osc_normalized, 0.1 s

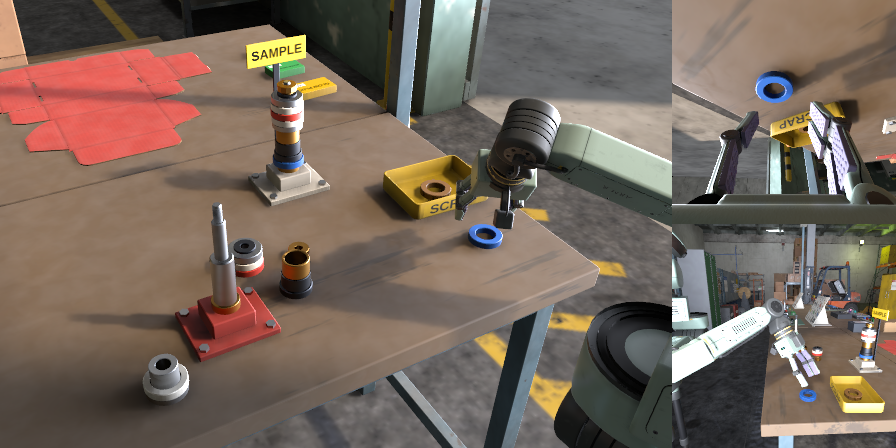R 555 -362 71, 33 -44 -83, 85 53 5, 64. Camera 214 524 687, 47 -66 -58, -80 -60 2

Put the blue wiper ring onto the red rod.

[-0.013, -0.003, -0.021, 0.000, 0.000, 0.000, -0.07]
